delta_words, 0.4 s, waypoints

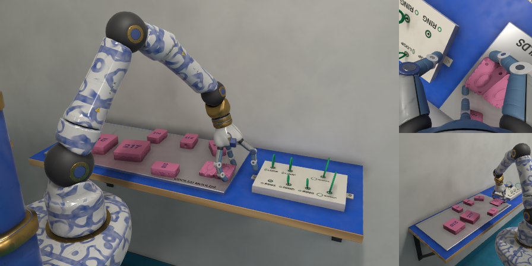R 120 557 1004, 31 94 -13, -88 34 33, 97, tips 0 -55 147, 50 28 147, -49 28 147. Base. Camera 584, 0 40 92, 100 0 0

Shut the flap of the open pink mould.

R left 3 up 16 away 1 close 16t500500500i495498500m504498500 B500500500
